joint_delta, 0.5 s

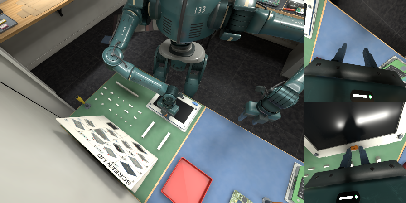R joints 77 6 -111 90 -112 71 -70, 403 25 32, 13 -4 -99, 31 95 0, 24. L joints 106 84 -117 115 -93 79 -147, 366 400 173, 0 0 -100, -4 100 0, 50. Torso joints 458. Base. Camera 719 87 802, -43 -19 -88, -33 94 -4

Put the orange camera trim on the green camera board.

R492517532477580495428500 B500500500
